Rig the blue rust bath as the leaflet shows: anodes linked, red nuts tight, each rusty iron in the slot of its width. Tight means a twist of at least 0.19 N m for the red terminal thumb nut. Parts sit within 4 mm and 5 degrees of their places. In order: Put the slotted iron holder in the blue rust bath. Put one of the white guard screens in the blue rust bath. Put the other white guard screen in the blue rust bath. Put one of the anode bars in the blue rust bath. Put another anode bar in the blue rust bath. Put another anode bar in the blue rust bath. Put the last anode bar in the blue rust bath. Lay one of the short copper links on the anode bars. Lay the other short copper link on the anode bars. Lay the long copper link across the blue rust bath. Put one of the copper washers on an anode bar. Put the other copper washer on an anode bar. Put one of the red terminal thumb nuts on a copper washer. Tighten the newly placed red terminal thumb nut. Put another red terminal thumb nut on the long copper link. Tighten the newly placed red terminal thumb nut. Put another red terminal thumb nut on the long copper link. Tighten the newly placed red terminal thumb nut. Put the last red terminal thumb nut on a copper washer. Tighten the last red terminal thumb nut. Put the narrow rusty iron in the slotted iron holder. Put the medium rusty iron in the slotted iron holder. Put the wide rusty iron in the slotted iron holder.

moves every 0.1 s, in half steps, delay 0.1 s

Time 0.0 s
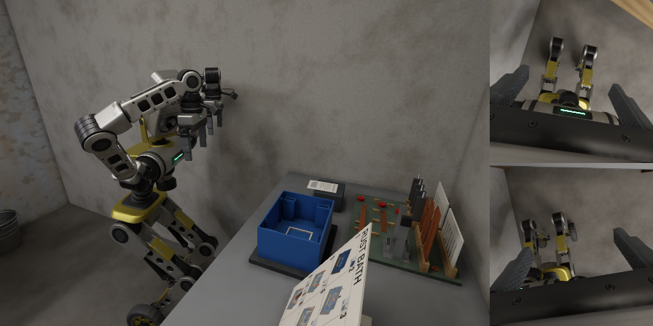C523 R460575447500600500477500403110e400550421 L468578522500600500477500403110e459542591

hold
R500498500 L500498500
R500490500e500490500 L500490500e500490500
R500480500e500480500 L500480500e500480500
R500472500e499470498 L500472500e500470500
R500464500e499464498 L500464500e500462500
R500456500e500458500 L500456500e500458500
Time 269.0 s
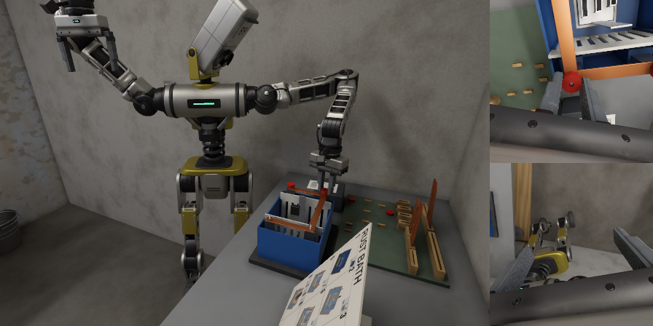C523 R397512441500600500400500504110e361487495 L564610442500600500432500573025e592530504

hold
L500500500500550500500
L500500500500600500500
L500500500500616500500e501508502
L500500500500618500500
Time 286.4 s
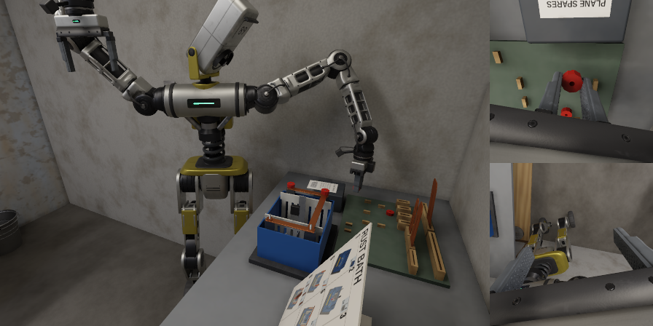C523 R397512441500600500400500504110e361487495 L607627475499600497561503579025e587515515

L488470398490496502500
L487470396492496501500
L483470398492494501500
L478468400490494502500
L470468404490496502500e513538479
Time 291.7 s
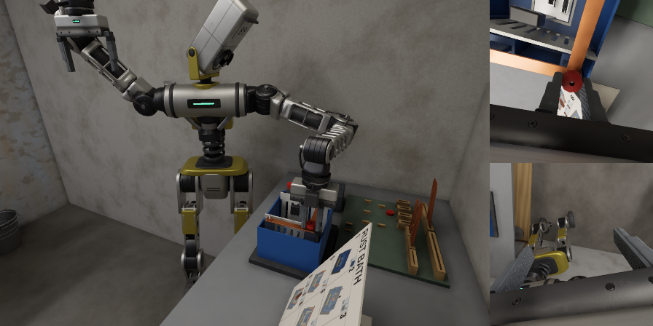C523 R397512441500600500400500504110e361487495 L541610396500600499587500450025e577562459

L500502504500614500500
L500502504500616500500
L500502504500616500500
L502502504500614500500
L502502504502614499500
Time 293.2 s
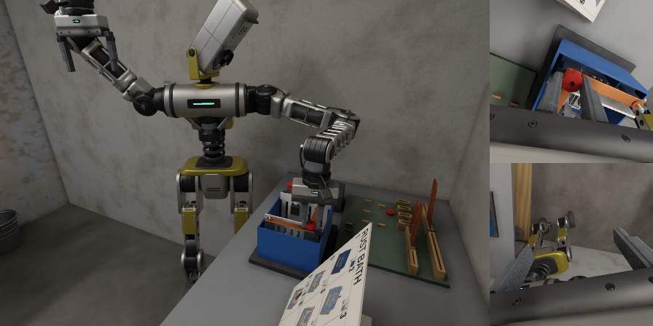C523 R397512441500600500400500504110e361487495 L542610398500600501403500524025e579558459

L499500498
hold
L499498498498492501500
L499498498500450500500
L500498500500406500500
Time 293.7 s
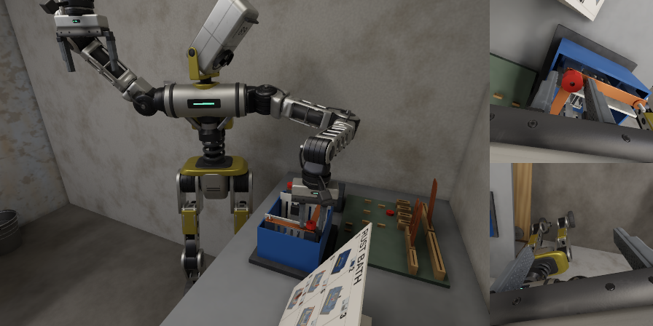C523 R397512441500600500400500504110e361487495 L542610398500600501403500523037e578558459

L499498498500386500500
L499498498500382500500
L499500498500382500500
L498498496500382500500e500498500
L498498496500382500500
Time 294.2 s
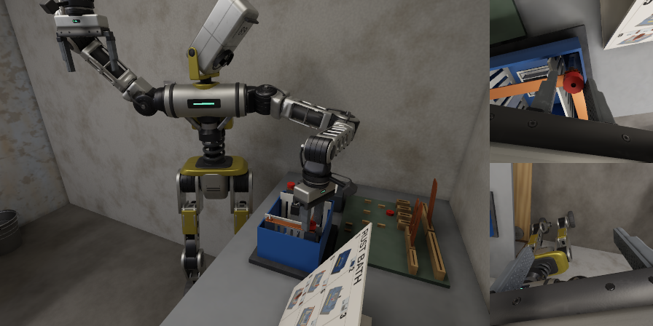C523 R397512441500600500400500504110e361487495 L542610397499600501428500430037e578560459

L499498498500382500500
L499498498500380500500
L499498498500380500500
L500500500500382500500
L500502500500382500500
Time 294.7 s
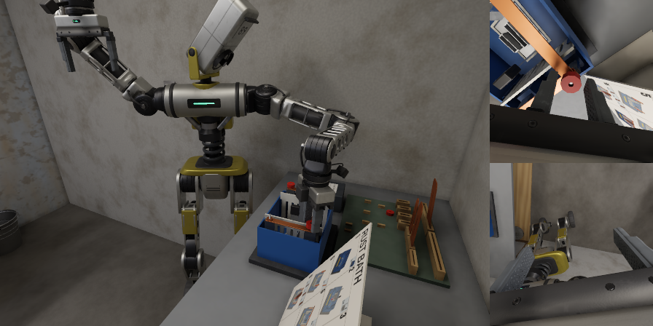C523 R397512441500600500400500504110e361487495 L541609397499600500531500405037e578560459

L500500500500382500500
L500500500500382500500
L500500500500382500500
L502500499500382500500
L503500501500382500500
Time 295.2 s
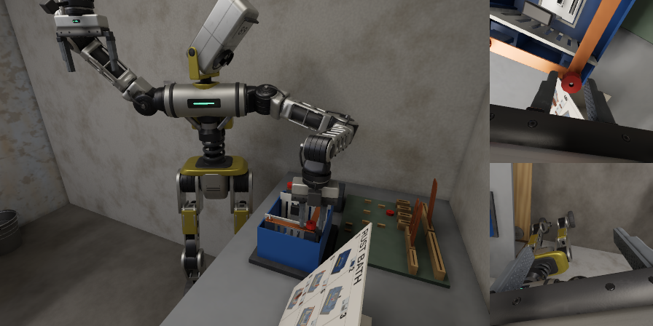C523 R397512441500600500400500504110e361487495 L541609397500600499599500486037e577562459

L500500500500382500500
L500500500500382500500
L500500500500380500500
L500500500500380500500
L500500500500382500500
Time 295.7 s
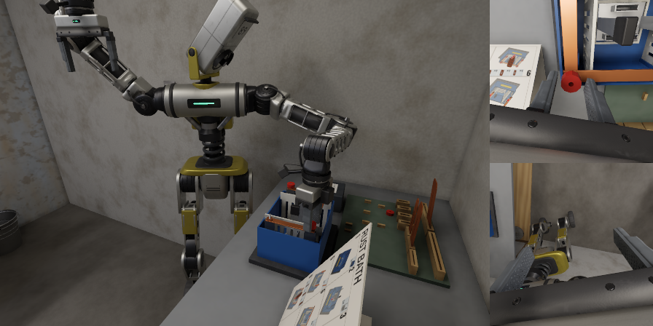C523 R397512441500600500400500504110e361487495 L542609397501600499556500583037e577564459

L500500500502382499500
L500500500500384500500e496504495
L500500500500396500500
L501500502500414500463
L500500500500450500500
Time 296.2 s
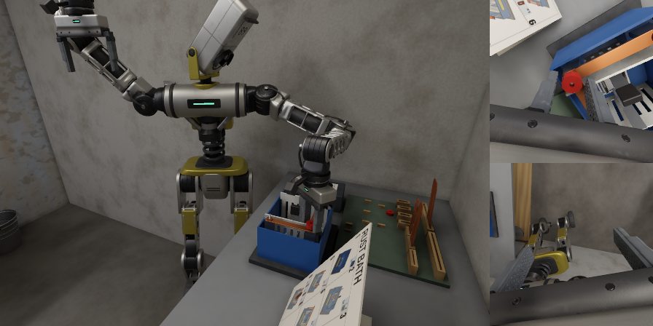C523 R397512441500600500400500504110e361487495 L542609397501600500455500589037e575566459

hold
L500500500
hold
hold
hold
L500500500500548500500
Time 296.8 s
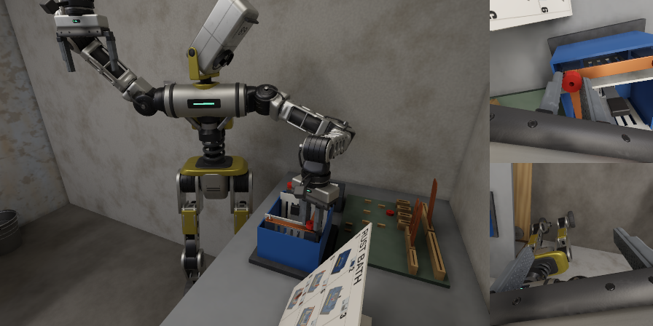C523 R397512441500600500400500504110e361487495 L542609397501600501437500577025e575567459

L500500500500598500500
L500500500501618502500
L500500500501618502500
L500500500500618500500
L500500500500618500500
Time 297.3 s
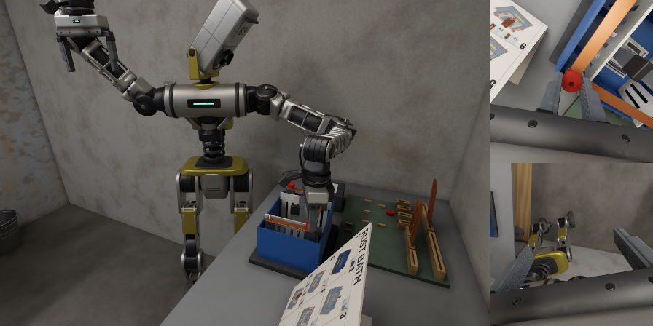C523 R397512441500600500400500504110e361487495 L542610397501600500522500598025e576565459

L500500500500618500500
L501500502500618500500
L501500502500620500500
L501500502500620500500
L501500502500618500500
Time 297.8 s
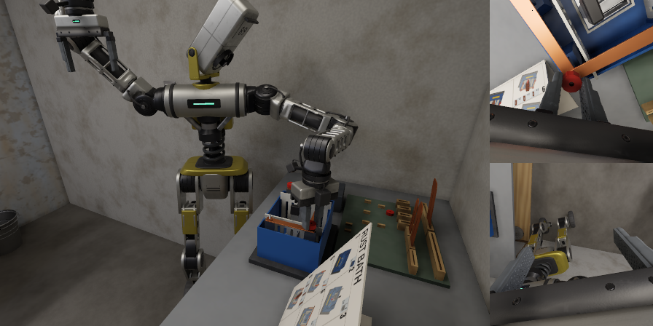C523 R397512441500600500400500504110e361487495 L542610396500600499597500523025e577563459

L501500502500618500500
L501500502501618497500
L501500502501618497500
L501500502502618499500
L503500501500618500500
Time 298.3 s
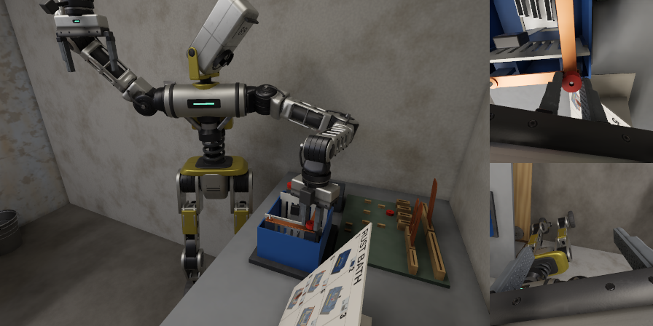C523 R397512441500600500400500504110e361487495 L541610397499600499564500423025e578561459

L503500501500620500500
L503502501502620499500
L502502499502618499500
L502502499502618499500
L502502499500618500500
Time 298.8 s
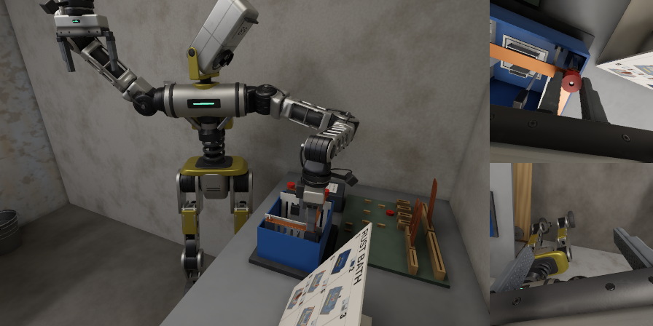C523 R397512441500600500400500504110e361487495 L541610397499600500459500409025e578560459

L502502499500618500500
L502502499499618498500
L502502499499616498500
L502502499500606500500
L502502499500586500500
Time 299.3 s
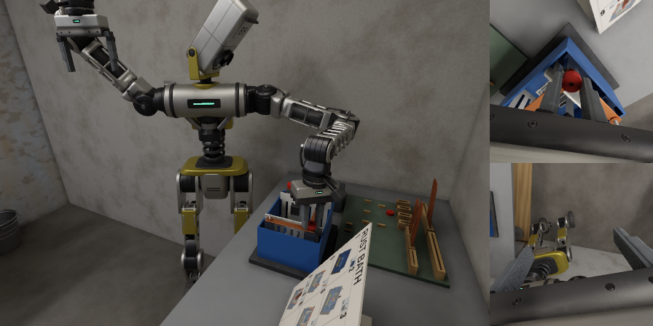C523 R397512441500600500400500504110e361487495 L541610397500600501400500494025e578559459

L502502499499550498500
L500502500500518500512
hold
hold
hold
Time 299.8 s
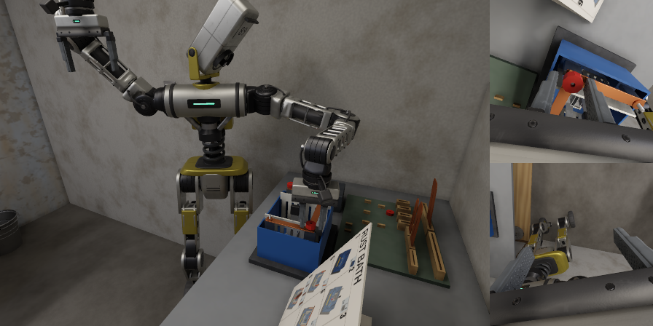C523 R397512441500600500400500504110e361487495 L542610397500600501403499525037e578558459

L499498498499492498500
L499498498500450500500
L500500500500406500500
L500500500500386500500e500500500
L498500501500382500500
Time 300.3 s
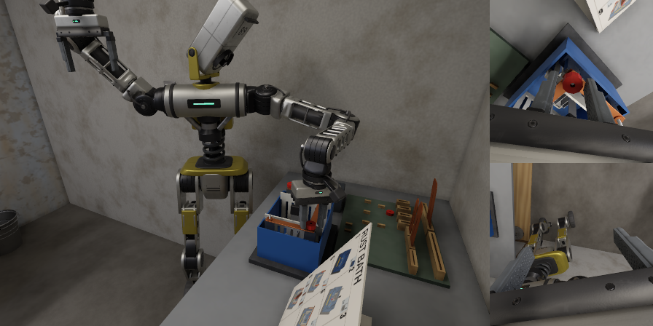C523 R397512441500600500400500504110e361487495 L542610397500600501402500479037e578559459

L500500500500382500500
L500500500500382500500
L500500500500382500500
L500500500500382500500
L500500500501382502500
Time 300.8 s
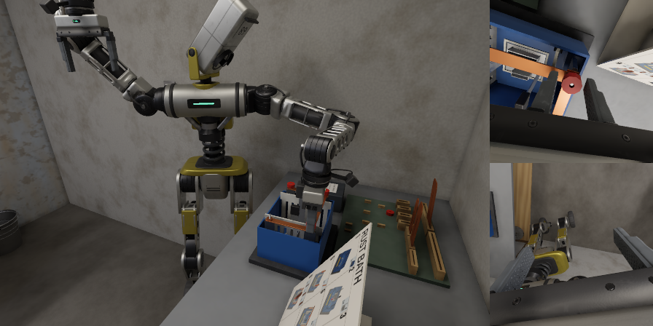C523 R397512441500600500400500504110e361487495 L542610397499600500476500403037e578560459

L500500500501380502500
L500500500500380500500
L500500500499382498500
L500500500500382500500
L500500500500382500500
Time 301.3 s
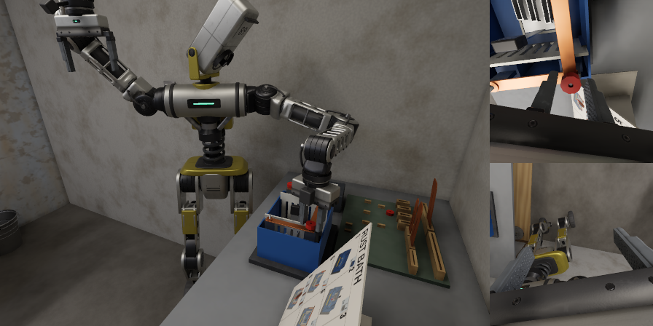C523 R397512441500600500400500504110e361487495 L542610397500600499576500435037e578561459

L500500500500382500500e499500498
L500500500500382500500
L502500499500382500500
L500500500500382500500
L500500500500380500500
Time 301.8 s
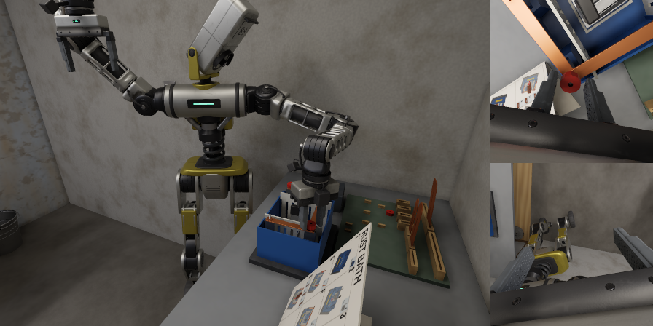C523 R397512441500600500400500504110e361487495 L542610397500600499592500540037e577562459

L500500500500380500500
L500500500500382500500
L500500500500382500500
L500502500500382500500
L500500500500384500500
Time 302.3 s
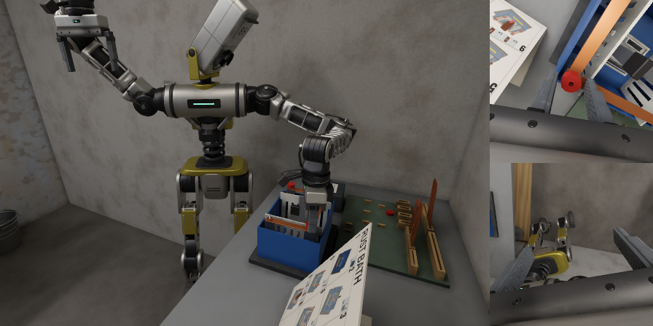C523 R397512441500600500400500504110e361487495 L542610397501600500505500600037e576565459

L500500500501396502500
L500500500500414500463
L500500500500450500500
hold
L500500500500498500500
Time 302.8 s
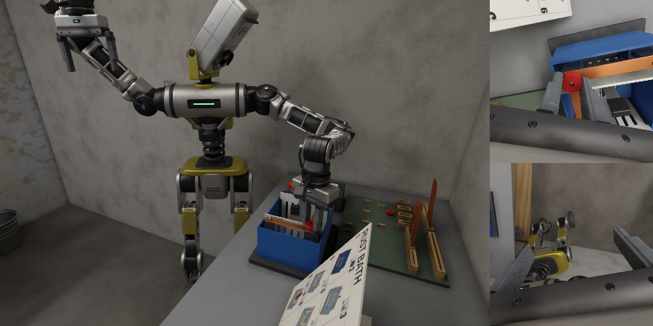C523 R397512441500600500400500504110e361487495 L542610397501600500436500577024e575567459

hold
hold
L500500500500550500500
L500500500500600500500
L500500500500618500500
L500500500500618500500
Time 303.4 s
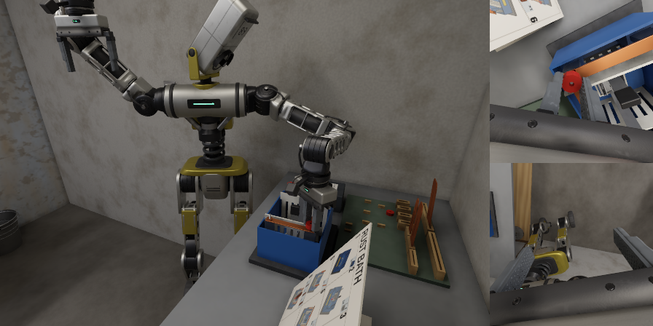C523 R397512441500600500400500504110e361487495 L542610397501600500468501595024e576566459

L500500500502618499500
L500500500502618499500
L501500502500618500500
L501500502500618500500
L501500502502618499500
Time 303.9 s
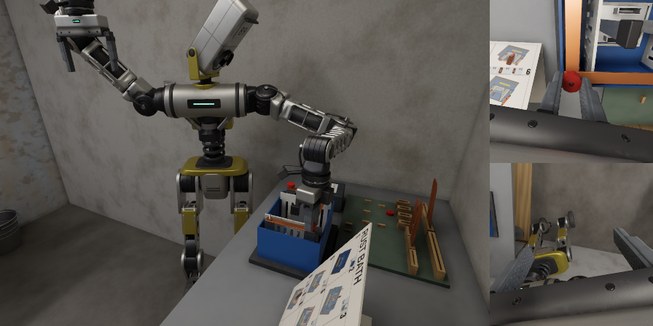C523 R397512441500600500400500504110e361487495 L542610396500600499570501571024e577564459

L501500502501618497500
L501500502501620497500
L501500502502620499500
L503500501500618500500
L503500501500618500500
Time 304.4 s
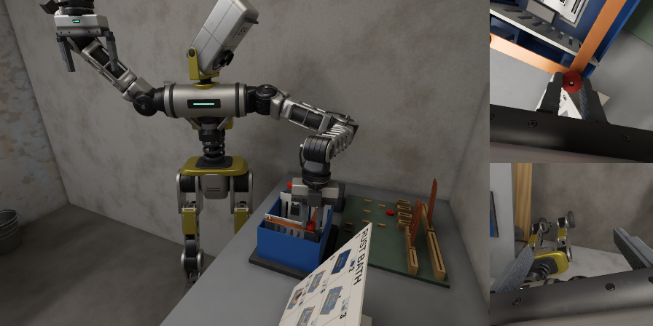C523 R397512441500600500400500504110e361487495 L541610396499600499595500468024e577562459

L503500501499618498500
L503500501499618498500
L503500501499618498500
L503500501499618498500
L503500501499618498500
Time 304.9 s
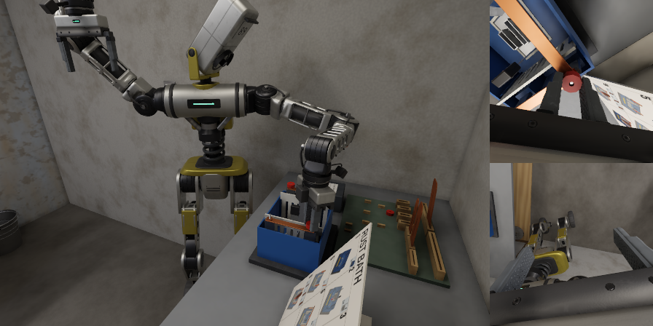C523 R397512441500600500400500504110e361487495 L541610397498600500513500401024e578560459

L502500499499618498500
L502500499500620500500
L502500499500620500500
L502500499500618500500
L502500499500616500500
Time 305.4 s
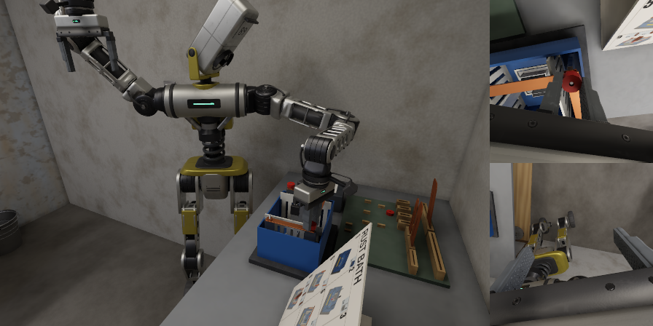C523 R397512441500600500400500504110e361487495 L541610397499600501417500444024e578559459

L501500497500604500500
L501500497500586500500
L500500500500552500500
L500500500500518500513
hold
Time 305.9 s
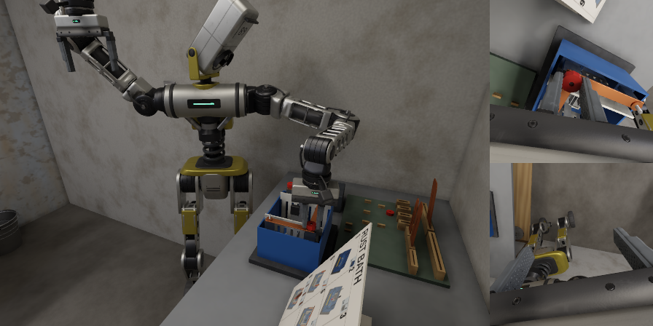C523 R397512441500600500400500504110e361487495 L542610397500600501403500525024e578558458

L500500500500492500500e502490499
L500500500500450500500e499496498
L500500500500406500500
L498502501500386500500
L498500501500382500500
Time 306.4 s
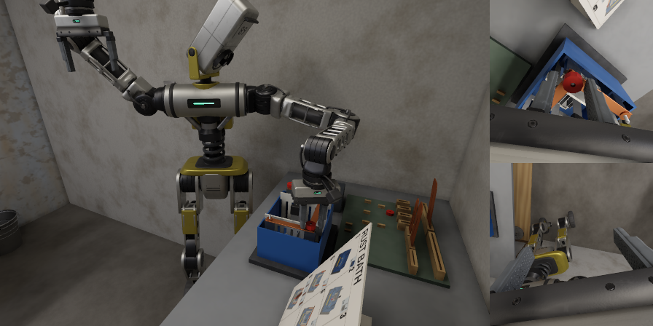C523 R397512441500600500400500504110e361487495 L542610397500600501401500490037e578558458

L500498500500382500500
L500500500500382500500
L499500498500382500500
L499500498500382500500
L500500500500380500500
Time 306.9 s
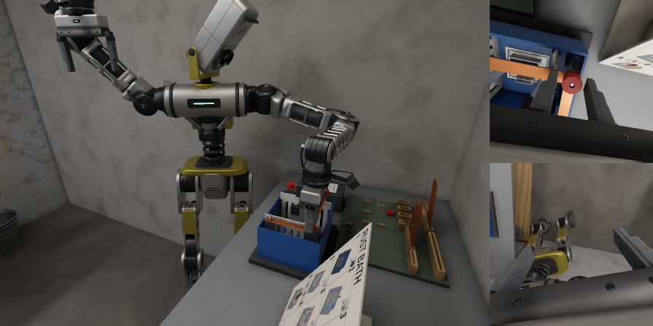C523 R397512441500600500400500504110e361487495 L542610397499600501465500406037e578560459

L500500500500380500500
L500500500500382500500
L500500500500382500500
L500500500500382500500
L500500500500382500500e500500500
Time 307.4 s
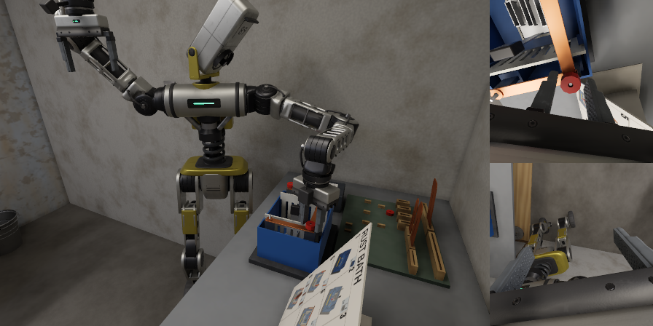C523 R397512441500600500400500504110e361487495 L541610397499600499569500427037e578561459

L500500500500382500500
L502500499500382500500
L500500500500382500500
L500500500500380500500
L500500500500380500500
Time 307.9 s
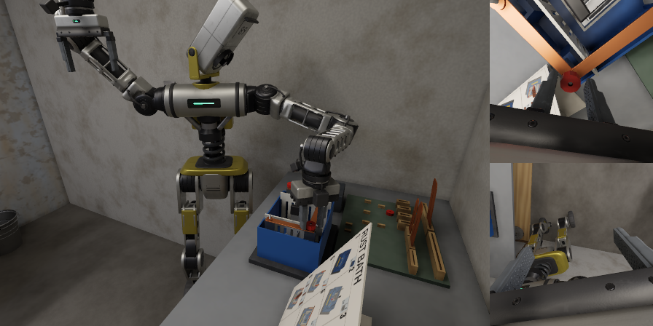C523 R397512441500600500400500504110e361487495 L542610397500600499596500529037e577563459

L500500500500382500500
L500500500500382500500
L500500500500382500500
L501500502500382500500
L501500502500384500500
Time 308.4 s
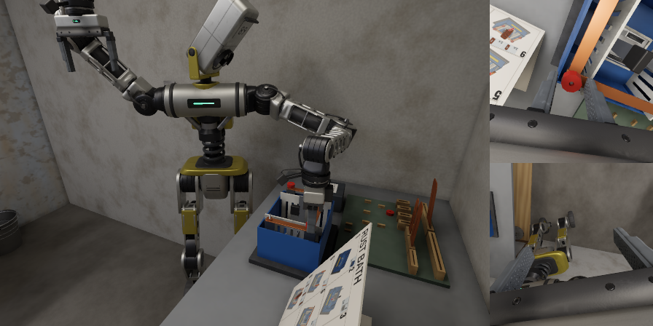C523 R397512441500600500400500504110e361487495 L542610397501600499516501599037e576565459

L500500500501396502500
L500500500501414502463
L500502500502450499500
hold
L500502500500498500500
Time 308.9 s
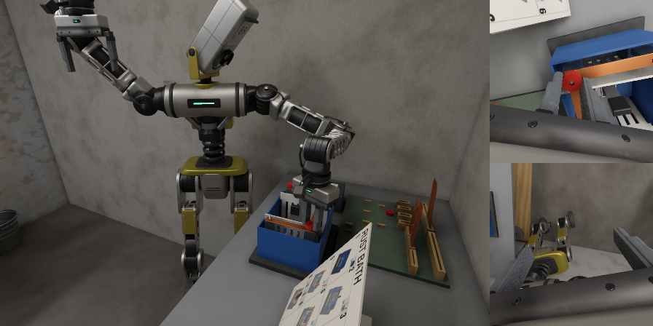C523 R397512441500600500400500504110e361487495 L542610397501600501437500578024e575567459

hold
hold
L500502500500550500500
L500502500500600500500
L500502500500618500500
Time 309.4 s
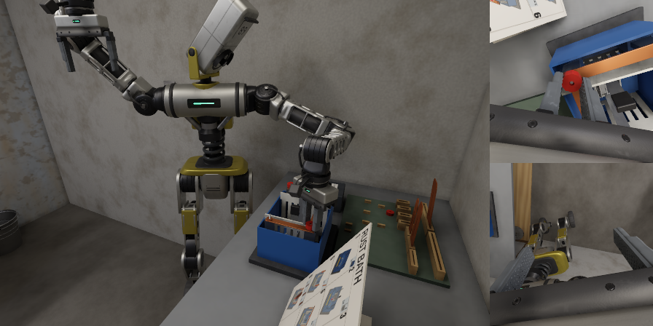C523 R397512441500600500400500504110e361487495 L542610397501600500458500591024e575567459

L500502500500618500500
L500502500500618500500
L500502500500618500500
L500502500500618500500
L500502500500618500500
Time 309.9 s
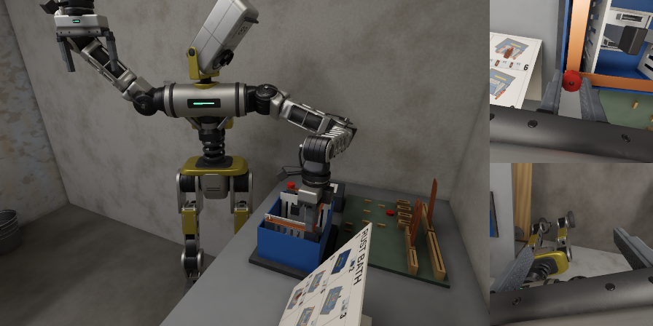C523 R397512441500600500400500504110e361487495 L542610396501600499562500578024e577564459

L501502502500618500500
L501502502500618500500
L501502502500620500500
L501502502502620499500
L501502502501618497500
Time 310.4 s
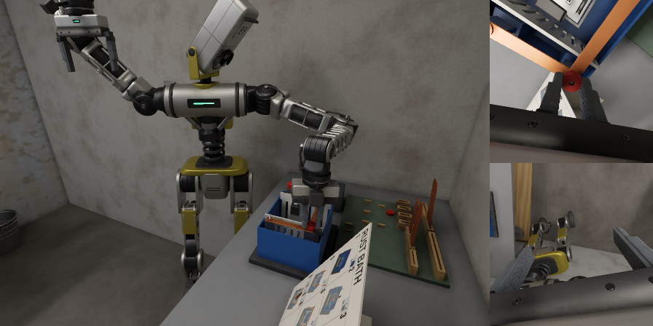C523 R397512441500600500400500504110e361487495 L541610396499600499598500478024e577562460

L503502501500618500500
L503502501500618500500
L503502501500618500500
L503502501500618500500
L503502501499618498500
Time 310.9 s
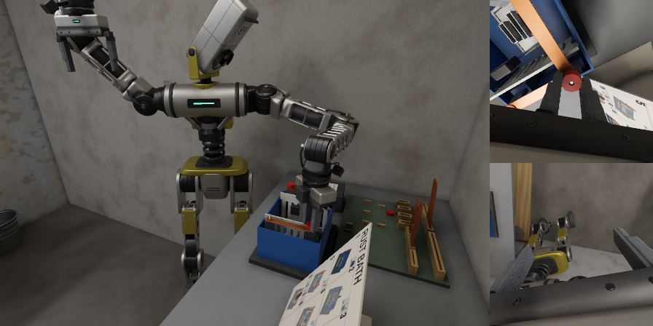C523 R397512441500600500400500504110e361487495 L541610397498600500524500403024e578561459

L503502501499618498500
L502502499502618499500
L502502499502618499500
L502502499500620500500
L502502499500620500500
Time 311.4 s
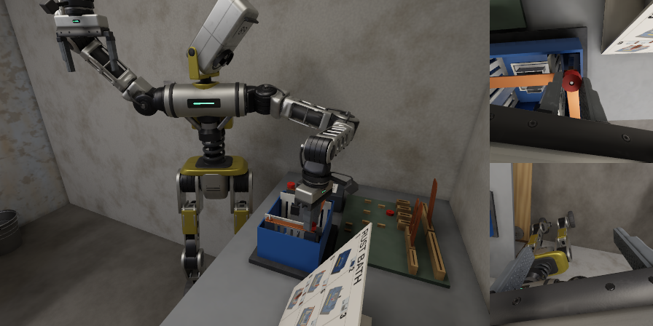C523 R397512441500600500400500504110e361487495 L541610397499600501424500435024e578559459

L502502499499616498500
L502502499499604498500
L502502499502584499500
L502502499502548499500
L499502498499518498513
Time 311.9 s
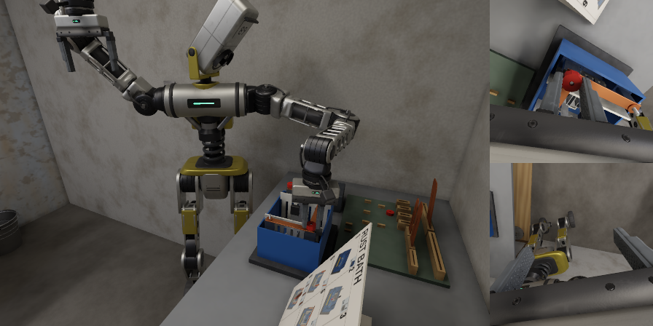C523 R397512441500600500400500504110e361487495 L542610397500600501402500522024e578558459

hold
hold
L500500500
L500498500500490500500
L500500500500450500500
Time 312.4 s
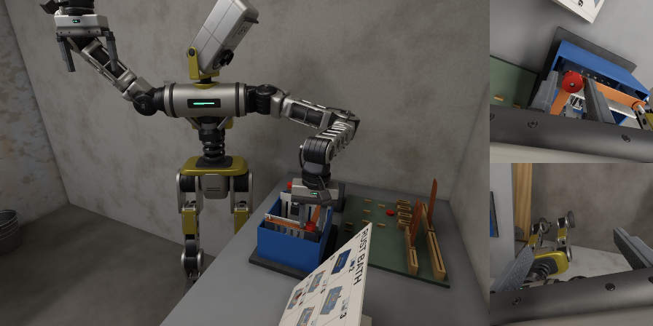C523 R397512441500600500400500504110e361487495 L542610397501600501403500525037e578558458

L500500500500406500500e503494501
L500500500501386502500
L500498500501382502500
L500500500500382500500
L500502500500382500500
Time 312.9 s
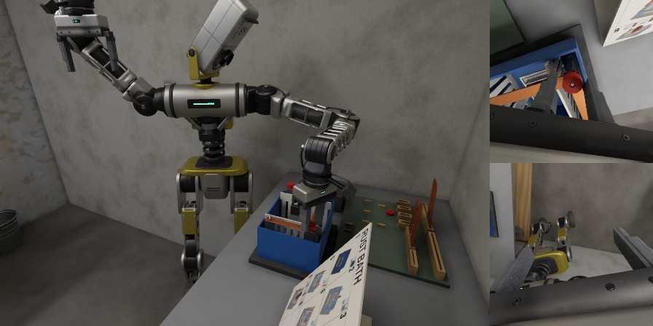C523 R397512441500600500400500504110e361487495 L542610397499600501421500438037e578558459

L498502501500382500500
L500500500500382500500
L500500500500382500500
L500500500500380500500
L499500498500380500500
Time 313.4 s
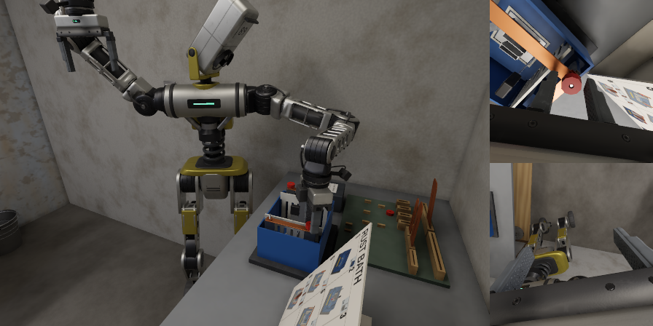C523 R397512441500600500400500504110e361487495 L542610397499600500520500402037e578560459

L499500498500382500500
L500500500500382500500
L500500500500382500500
L500500500500382500500
L500500500500382500500
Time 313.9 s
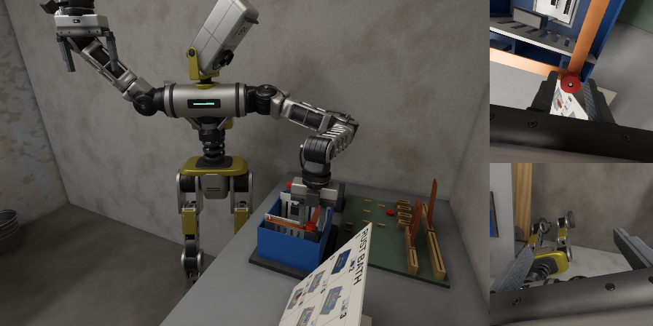C523 R397512441500600500400500504110e361487495 L541610397500600499597500475037e578561459

L502500499500382500500
L502500499500382500500
L501500502500380500500
L500500500500380500500
L500500500500382500500
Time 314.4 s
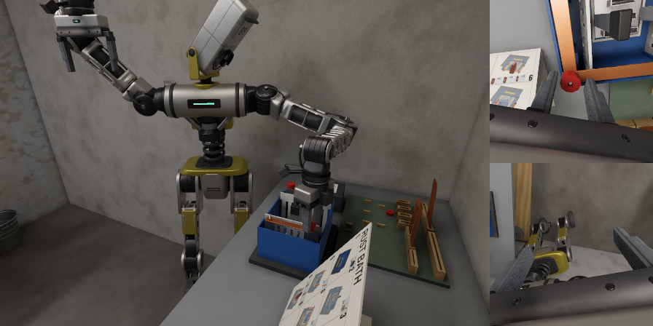C523 R397512441500600500400500504110e361487495 L542610397501600499565500576037e577564459

L500500500500382500500
L500500500500382500500
L500500500500384500500
L500502500500396500500
L500500500500414500463
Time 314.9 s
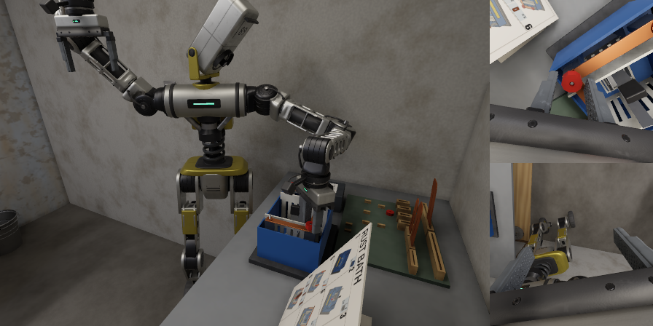C523 R397512441500600500400500504110e361487495 L542610397501600500463500593037e576566459

L501500502501450502500
hold
L500500500500498500500
hold
hold
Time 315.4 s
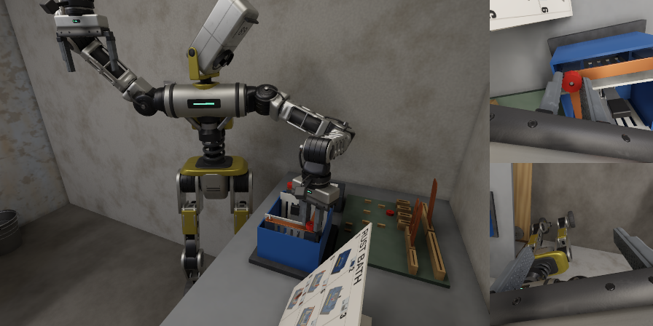C523 R397512441500600500400500504110e361487495 L542610397501600500436500577025e575567459

L500502500500550500500
L500502500500600500500
L500502500502618499500
L500502500502618499500
L500502500500618500500
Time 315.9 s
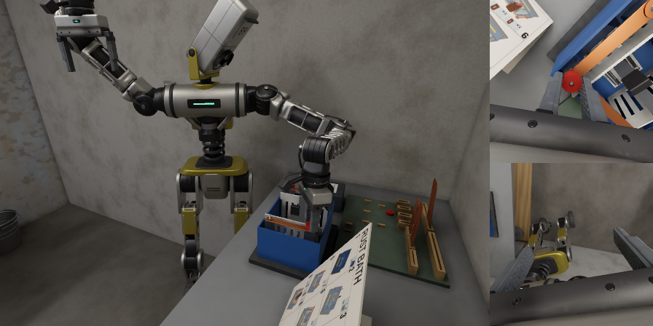C523 R397512441500600500400500504110e361487495 L542610397501600500500500600025e576566459

L500502500500618500500
L501502502502618499500
L501502502502618499500
L501502502502618499500
L501502502502620499500
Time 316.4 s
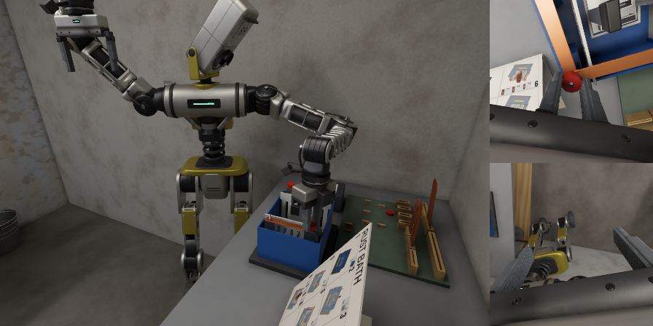C523 R397512441500600500400500504110e361487495 L541610396500600499590500544025e577564459

L501502502500620500500
L501502502500618500500
L503502501499618498500
L503502501501618497500
L503502501501618497500
